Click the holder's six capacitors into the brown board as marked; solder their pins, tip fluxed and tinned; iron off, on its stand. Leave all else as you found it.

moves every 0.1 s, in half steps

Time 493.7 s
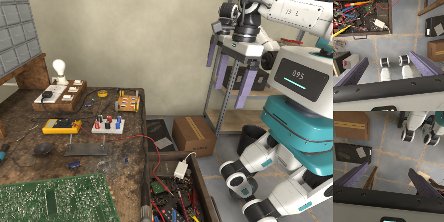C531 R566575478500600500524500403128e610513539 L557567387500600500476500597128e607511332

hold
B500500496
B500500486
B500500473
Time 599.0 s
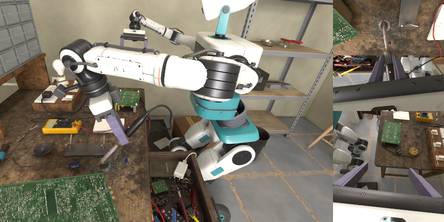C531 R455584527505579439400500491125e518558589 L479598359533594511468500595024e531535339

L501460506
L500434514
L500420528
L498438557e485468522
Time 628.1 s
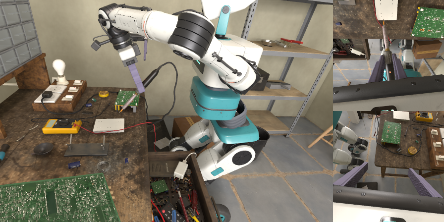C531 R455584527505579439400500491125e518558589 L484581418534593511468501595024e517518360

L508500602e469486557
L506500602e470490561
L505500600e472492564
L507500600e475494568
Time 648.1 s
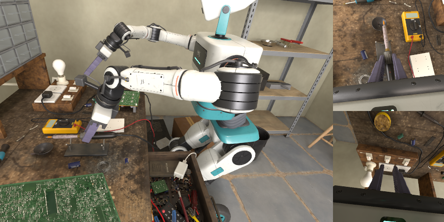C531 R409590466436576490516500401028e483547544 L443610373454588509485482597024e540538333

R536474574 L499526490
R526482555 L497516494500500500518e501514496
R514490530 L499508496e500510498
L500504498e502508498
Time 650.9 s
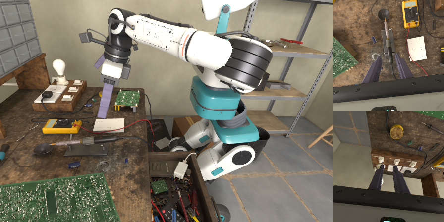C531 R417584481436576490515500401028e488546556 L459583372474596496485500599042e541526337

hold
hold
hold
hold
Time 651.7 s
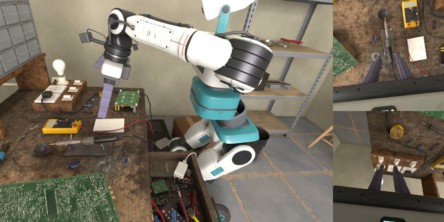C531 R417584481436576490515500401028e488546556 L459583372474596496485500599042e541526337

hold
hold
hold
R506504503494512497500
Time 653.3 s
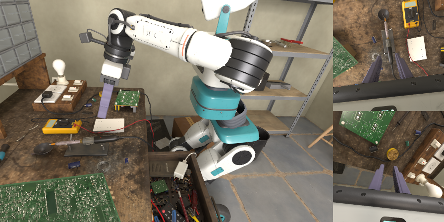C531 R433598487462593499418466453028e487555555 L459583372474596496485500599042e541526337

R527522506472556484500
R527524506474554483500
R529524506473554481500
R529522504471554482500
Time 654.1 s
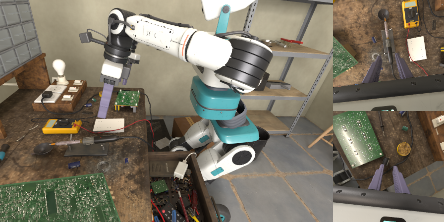C531 R446609489480596480412492548028e494566566 L459583372474596496485500599042e541526337

R514512502485530490500
R506508501493516493500
hold
R500500500500500500500
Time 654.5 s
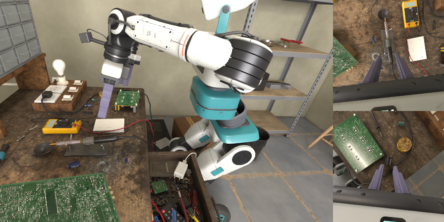C531 R448611490482595476420500560028e496567569 L459583372474597496485500599042e541526337

hold
R500502500498500502497
R499514494493504505497
R496528488489506510500
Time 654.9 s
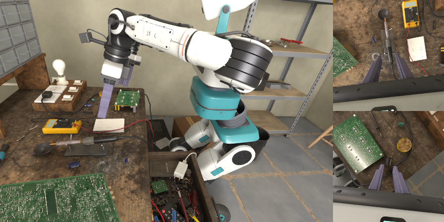C531 R448611489480595474421500561027e498568570 L459583372474596496485500599042e541526337

R494538487487506510500
R494542485489506508500
R490538487495504505500
R490530489
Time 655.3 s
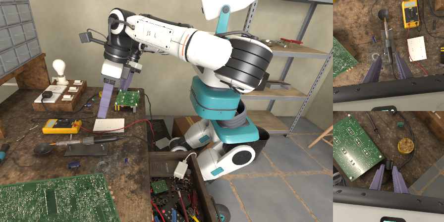C531 R446620486473591468424500565025e501574572 L459583373474596496485500599042e541526337

R495516495
hold
R500500500
R500500500500500500490
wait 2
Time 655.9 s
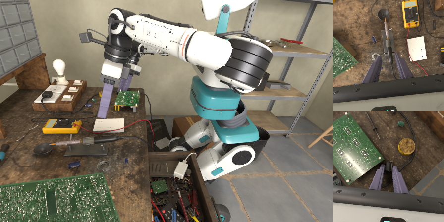C531 R446623485473591468424500564025e501574571 L459583372474596496485500599042e541526337

hold
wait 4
R500500500500500500490
hold
R500494500500496500500
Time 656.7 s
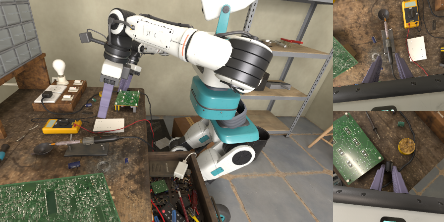C531 R446623485473591468424500564023e501574571 L459583372474596496485500599042e541526337

R498484500500490500500
R496480501500476500500
R494490501500456500500
R490498503500444500500
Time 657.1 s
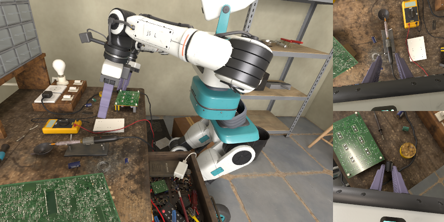C531 R445620486480591463412500548023e500573571 L459583372474596496485500599042e541526337

R490498503498442500500
R492498503498440500500
R492500503500440502500
R493504505500444502500
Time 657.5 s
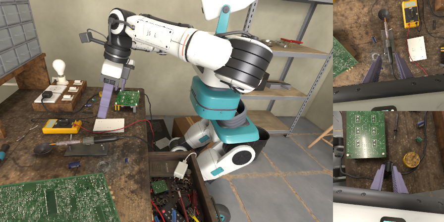C531 R443619486498590457400500505023e497573567 L459583372474596496485500599042e541526337

R493506505502450502500
R495510505502464502500
R498516502
R500514502500496500500
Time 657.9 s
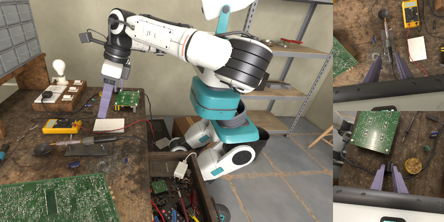C531 R442622487509591459402500478023e493573562 L459583372474596496485500599042e541526337

hold
R500502500
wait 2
R500500500500500500510
R500500500500500500507
hold
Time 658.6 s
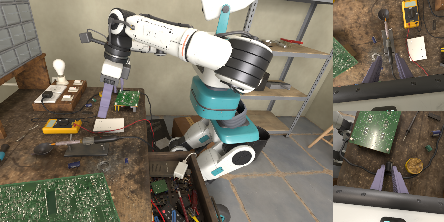C531 R442623487509591459403500478023e493573562 L459583372474596496485500599042e541526337

hold
hold
hold
R499490504
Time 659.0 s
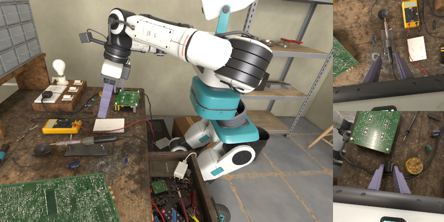C531 R442623487509591459403500478030e493573562 L459583372474596496485500599042e541526337

R497474510
R494450519500500500530
R495424523
R495408521
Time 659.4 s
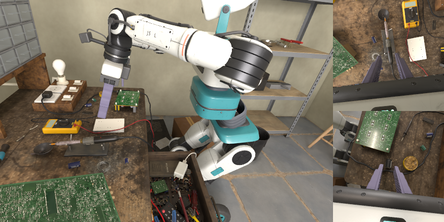C531 R441612491509591459403500478044e493569563 L459583372474597496485500599042e541526337

R496402515
R499414508
R501436504
R500462502
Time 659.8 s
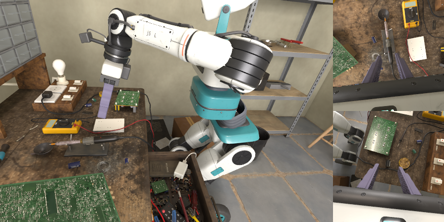C531 R441593493509591459403500478060e491560562 L459583372474596496485500599042e541526337

hold
R500498500
hold
hold
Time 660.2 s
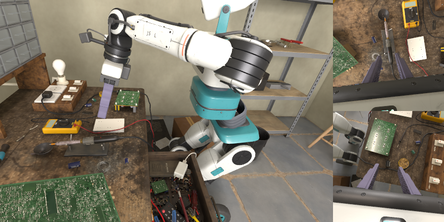C531 R441591493509591459403500478060e491560562 L459583372474596496485500599042e541526337

hold
hold
hold
hold
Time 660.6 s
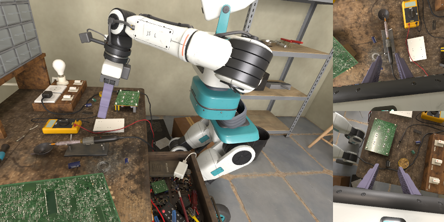C531 R441591493509591459403500478060e491560562 L459583372474596496485500599042e541526337

hold
hold
hold
hold
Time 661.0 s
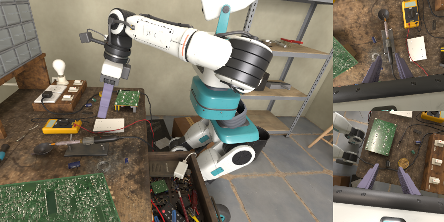C531 R441591493509591459403500478060e491560562 L459583372474596496485500599042e541526337

done
